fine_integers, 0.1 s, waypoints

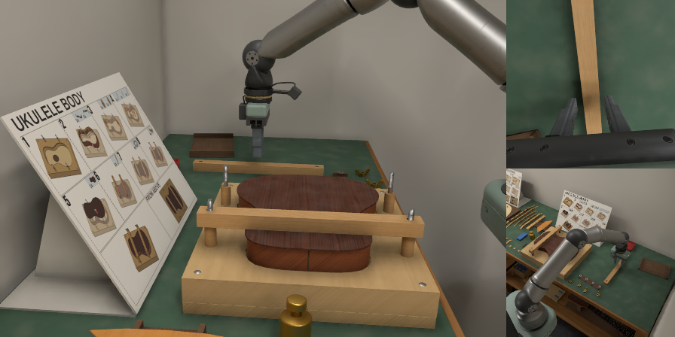R 627 -209 57, 0 0 -100, 2 100 0, 38. Base. Camera 545 995 398, 7 -95 -31, -100 -8 1
62677,-20906,5682,-329,-31368,30,3844,0,0,0

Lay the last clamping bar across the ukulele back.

62628,-20838,4804,-330,-31405,77,3844,2,1,0
